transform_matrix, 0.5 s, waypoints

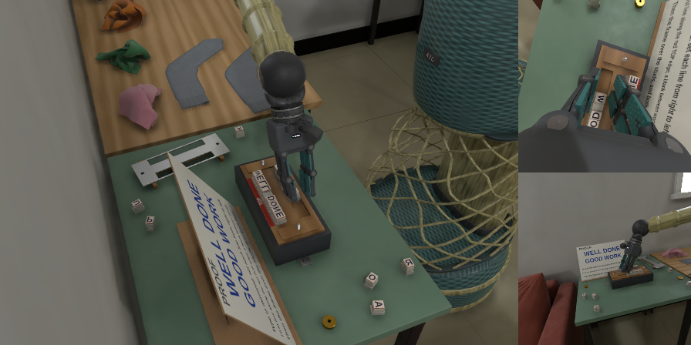R 674 248 106, 0 41 -91, 100 0 0, 26. Camera 973 863 822, -24 -67 -70, -94 35 -2
matrix: 0.001 1.000 0.003 0.674 0.913 -0.002 0.407 0.248 0.407 0.003 -0.913 0.106; gripper: 0.026

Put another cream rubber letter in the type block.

matrix: -0.328 0.932 -0.151 0.619 0.849 0.361 0.385 0.403 0.414 -0.002 -0.910 0.095
